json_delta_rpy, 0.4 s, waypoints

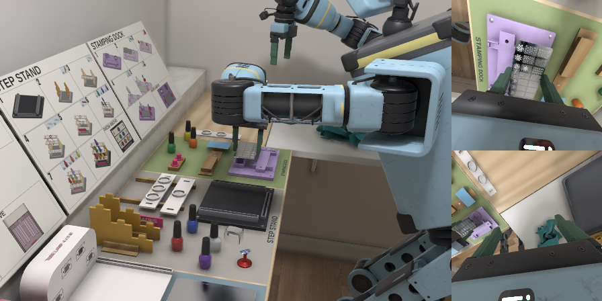R 528 -290 264, -1 0 -100, 0 -100 0, 110. L 478 44 58, 0 -1 -100, 95 31 0, 59. Base. Camera -77 1273 622, 42 -82 -39, -88 -47 5

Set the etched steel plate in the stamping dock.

{"right": {"position": {"x": 0.1, "y": -0.3, "z": 0.1}}, "left": {"position": {"x": -41.9, "y": -35.2, "z": -10.7}, "rotation": {"roll": -0.1, "pitch": 0.3, "yaw": 0.0}, "grip": 0.48}, "base": {"forward": -0.2, "left": 0.2, "turn_left": 0.0}}
